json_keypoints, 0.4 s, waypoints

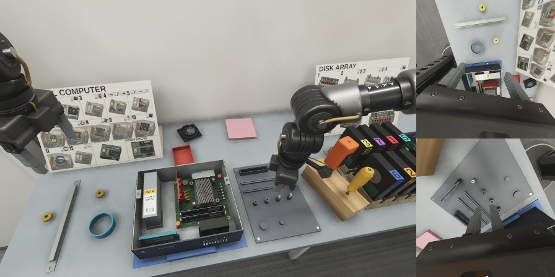R 442 -234 96, 0 1 -100, -94 35 0, 20. L 429 310 307, 0 0 -100, 97 -23 0, 87. Base. Head -3 47. Camera 130 -4 647, 68 -3 -73, -5 -100 0
{"right": {"points": [441.6, -235.0, 215.9, 460.5, -241.0, 95.9, 423.1, -227.0, 95.9]}, "left": {"points": [429.4, 310.6, 426.8, 481.7, 298.1, 306.8, 377.2, 322.8, 306.7]}, "base": [0.0, 0.0, 0.000], "head": [-0.051, 0.819]}

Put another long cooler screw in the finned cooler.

{"right": {"points": [435.2, -255.9, 179.4, 453.4, -263.6, 59.4, 416.8, -247.7, 59.5]}, "left": {"points": [429.6, 310.9, 426.4, 481.9, 298.5, 306.4, 377.4, 323.2, 306.4]}, "base": [0.1, 0.0, 0.000], "head": [-0.049, 0.821]}
